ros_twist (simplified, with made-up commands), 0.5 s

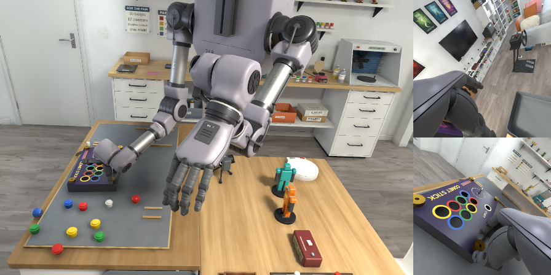R 342 -332 951, 0 0 -100, -73 -68 0, 19, tips 15 29 124, 22 64 125, 5 63 124, -12 42 58, -28 39 53. L 589 256 1362, 0 0 -100, -100 0 0, 96, tips 15 12 123, 26 -105 124, 5 -106 125, -16 -106 122, -40 -102 103. Base. Camera 958 523 1723, -73 -48 -48, -58 81 7

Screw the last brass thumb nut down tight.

right_twist: {linear: {x: -0.001, y: 0.000, z: -0.001}, angular: {x: 0.00, y: 0.00, z: 1.18}}
right_gripper: {position: 0.023}
right_thumb: {thumb_x: -0.004, thumb_y: -0.014, thumb_z: 0.002}
right_index: {index_x: 0.000, index_y: 0.012, index_z: 0.002}
right_middle: {middle_x: 0.000, middle_y: 0.007, middle_z: 0.003}
right_ring: {ring_x: 0.000, ring_y: 0.000, ring_z: -0.002}
right_little: {little_x: 0.000, little_y: 0.000, little_z: 0.000}
left_twist: {linear: {x: 0.000, y: 0.000, z: 0.000}, angular: {x: 0.00, y: 0.00, z: 0.00}}
left_gripper: {position: 0.096}
left_thumb: {thumb_x: 0.000, thumb_y: 0.000, thumb_z: 0.000}
left_index: {index_x: 0.000, index_y: 0.000, index_z: 0.000}
left_middle: {middle_x: 0.000, middle_y: 0.000, middle_z: 0.000}
left_ring: {ring_x: 0.000, ring_y: 0.000, ring_z: 0.000}
left_little: {little_x: 0.000, little_y: 0.000, little_z: 0.000}
cmd_vel: {linear: {x: 0.000, y: 0.000}, angular: {z: 0.000}}
